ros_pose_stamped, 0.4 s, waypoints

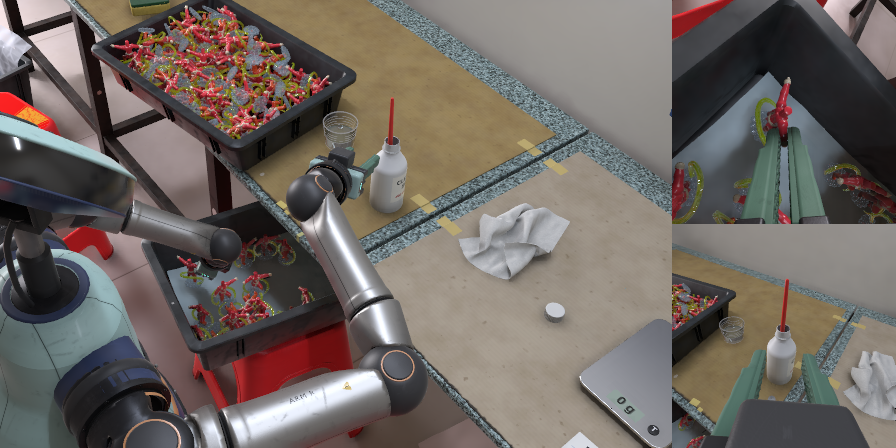R 590 81 958, 79 47 -40, 51 -86 -1, 34. L 439 405 490, 4 57 -82, 76 51 40, 6. Camera -101 -715 1868, 44 55 -71, 80 -60 3
right_pose: {position: {x: 0.5895, y: 0.0815, z: 0.9575}, orientation: {x: -0.807, y: -0.216, z: -0.529, w: 0.149}}
right_gripper: {position: 0.0339}
left_pose: {position: {x: 0.4387, y: 0.4050, z: 0.4902}, orientation: {x: -0.404, y: -0.863, z: -0.282, w: 0.108}}
left_gripper: {position: 0.0063}

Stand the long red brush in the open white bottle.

right_pose: {position: {x: 0.5896, y: 0.0815, z: 0.9576}, orientation: {x: -0.807, y: -0.216, z: -0.529, w: 0.149}}
left_pose: {position: {x: 0.4395, y: 0.4043, z: 0.4807}, orientation: {x: -0.408, y: -0.861, z: -0.284, w: 0.110}}
left_gripper: {position: 0.0000}
